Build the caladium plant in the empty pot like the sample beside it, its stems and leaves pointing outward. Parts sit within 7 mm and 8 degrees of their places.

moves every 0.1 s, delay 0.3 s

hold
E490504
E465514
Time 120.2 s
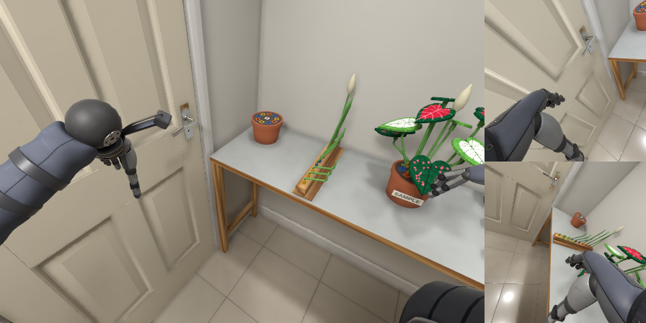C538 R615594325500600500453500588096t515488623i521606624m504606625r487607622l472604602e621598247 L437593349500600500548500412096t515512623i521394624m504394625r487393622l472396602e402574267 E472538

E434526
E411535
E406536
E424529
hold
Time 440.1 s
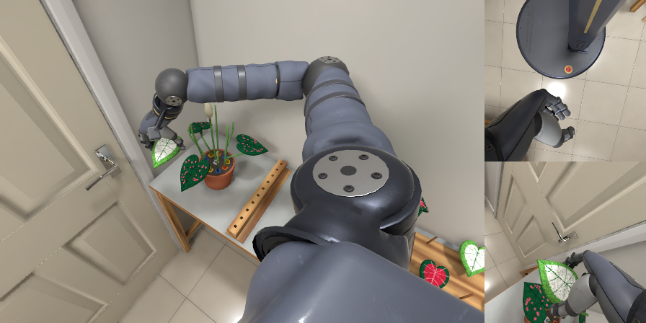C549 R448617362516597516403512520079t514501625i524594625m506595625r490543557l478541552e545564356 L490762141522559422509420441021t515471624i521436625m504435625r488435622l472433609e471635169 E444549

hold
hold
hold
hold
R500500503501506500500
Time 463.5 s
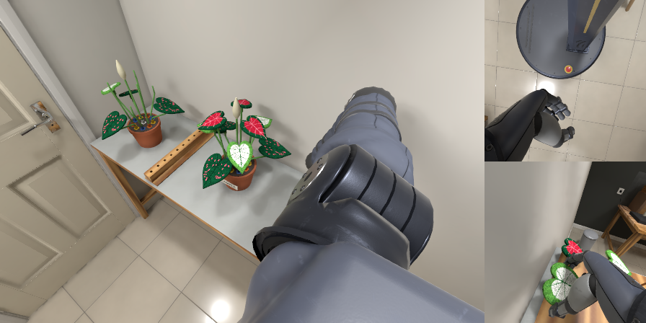C549 R596691377522592533579503439081t515498625i524594625m506594625r490542558l478541552e567574346 L489762142522559423509420441021t515471624i521436625m504435625r488435622l472433609e470635170 E444549

R500479500
R499474499500501500500t501505501i500497500m500496500
R495469498500504500500i500498500
R489466496500509500500t500506501
R476470491501517500500
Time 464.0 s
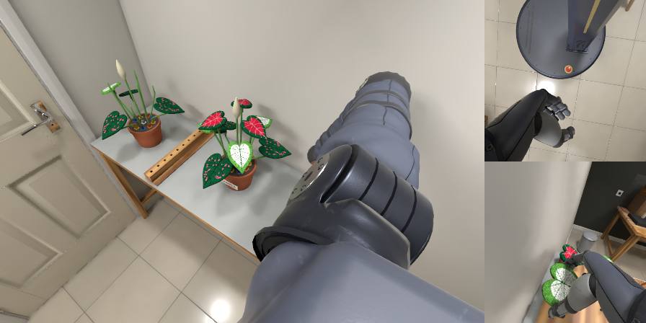C549 R596681377522592533579503439081t515497625i523592626m506593625r490542558l478541552e570566346 L489762142522559423509420441021t515471624i521436625m504435625r488435622l472433609e470635170 E444549

R463476487501525500500
R454478486500528500500
R451477487500528499500
R450475487501527499500
R451474487501526499500
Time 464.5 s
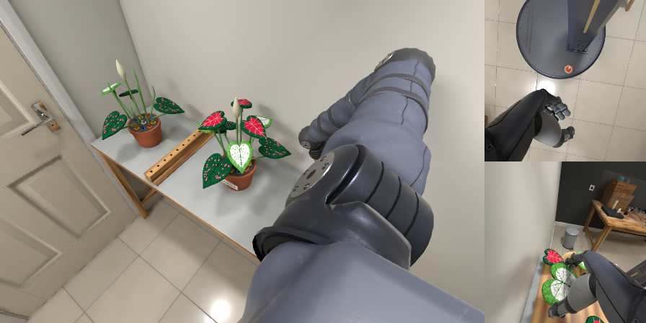C548 R584665372530592526558504419081t515497625i524593626m506593625r490542558l478541552e574555345 L489762142522559423509420441021t515471624i521436625m504435625r488435622l472433609e470635170 E444549

R452472488500526499500
R452472489500525500500
R452471491500524500500
R453470491500523500500
R454469491500523500500
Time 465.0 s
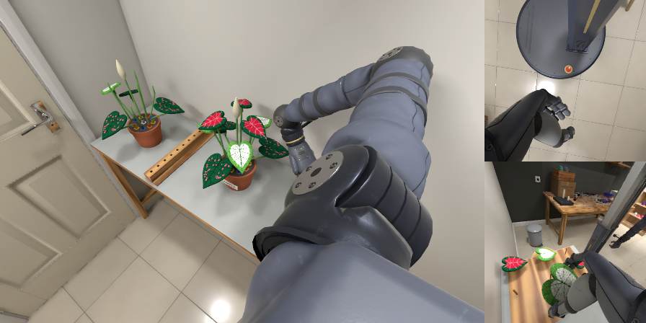C549 R558651365541591509512505401081t515497625i524593626m506593625r490542558l478541552e573555346 L489762142522559423509420441021t515471624i521436625m504435625r488435622l472433609e470635170 E444549

R455468492500523500500
R456468492500522500500
R456467492500522501500
R456467493500522501500
R457466493500522501500
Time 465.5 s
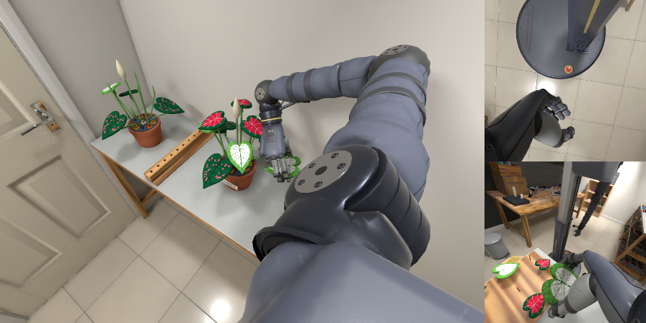C549 R533634359541591492469505405081t515497625i524593626m506593625r490542558l478541552e572554346 L489762142522559423509420441021t515471624i521436625m504435625r488435622l472433609e470635170 E444549

R457466493500521501500
R458466493501521501500
R457466493501521501500t499506501
R457465493501521502500
R458465493501521502500
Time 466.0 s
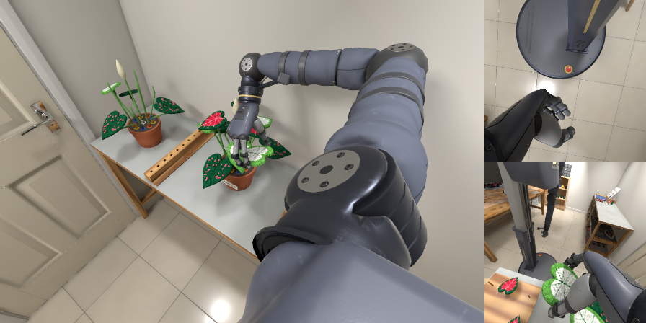C549 R511617355534592478437504422081t515497625i524593626m506593625r490542558l478541552e571554347 L489762142522559423509420441021t515471624i521436625m504435625r488435622l472433609e470635170 E444549

R458465493501521502500
R457465493502521502500
R457466493502520502500
R457466492502520502500e483503508
R457467492502519501500
